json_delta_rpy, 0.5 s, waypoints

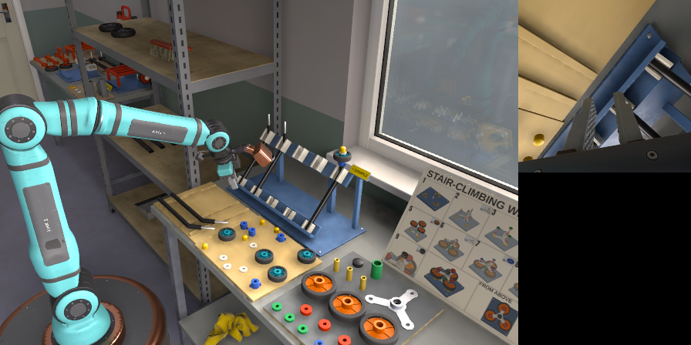R 222 567 101, -2 36 -93, -66 69 28, 22. Base. Camera 1237 -387 924, -60 63 -49, 74 68 -2

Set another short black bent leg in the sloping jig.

{"arm": {"position": {"x": -38.8, "y": -60.5, "z": -21.9}, "rotation": {"roll": -25.4, "pitch": -10.6, "yaw": -24.7}}, "base": {"forward": 0.2, "left": 0.1, "turn_left": 0.0}}
